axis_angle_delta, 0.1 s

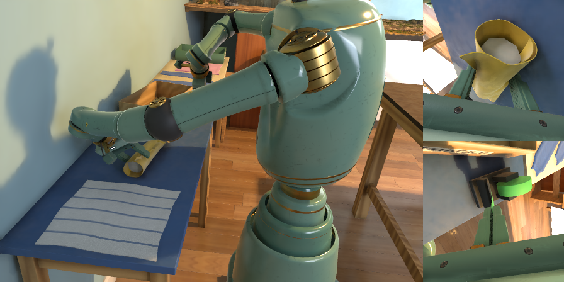R 381 -367 126, 1 -62 -78, 2 -78 62, 1. L 510 62 36, -49 -50 -71, 84 -5 -54, 50. Base. Camera 212 940 555, 8 -89 -44, -99 -12 6

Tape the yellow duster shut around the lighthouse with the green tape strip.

right position: 0.0 0.1 0.6; gripper: 0.0
left position: 0.0 0.0 0.0; gripper: 4.1
base: 0.0 0.0 0.0
